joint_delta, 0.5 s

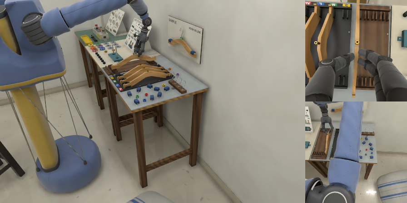R joints 107 5 -122 81 -70 41 70, 754 55 954, -35 -2 -94, -3 100 -1, 6, tips 0 -14 176, 15 14 178, -15 14 178. Torso joints 711. Base. Camera 151 -1672 1651, 32 78 -54, 91 -40 -4

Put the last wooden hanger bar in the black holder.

R502542474525506491474494t500523488i500481491m500481492 B500500500
